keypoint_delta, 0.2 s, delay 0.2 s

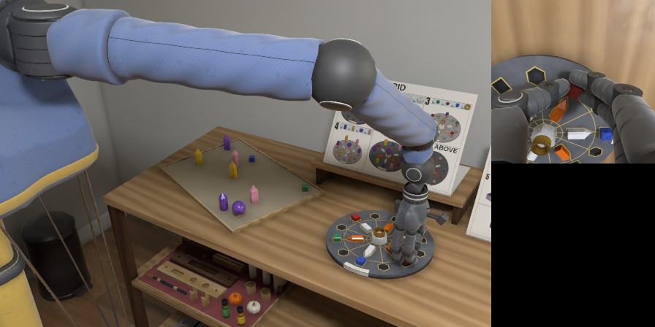R 368 933 1130, 0 100 -1, -66 -1 -75, 5, tips 0 -16 176, 15 4 176, -15 19 178. Base. Camera 981, -3 48 87, 100 7 0

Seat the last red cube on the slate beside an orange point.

R500508497496500498501500507t500504498i500500500m500492497 B500500500
